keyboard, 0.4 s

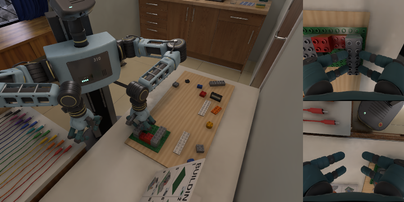R -269 575 403, 0 100 0, 46 0 89, 32, tips 19 -24 109, 19 24 109, -19 24 109, -19 -24 109. L -60 643 493, 1 100 1, -86 0 51, 20, tips 19 18 109, 19 -18 109, -19 -18 109, -19 18 109. Base. Camera 1451, -1 69 72, 100 2 0

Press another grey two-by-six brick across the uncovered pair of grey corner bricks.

L> f8 w1 x15
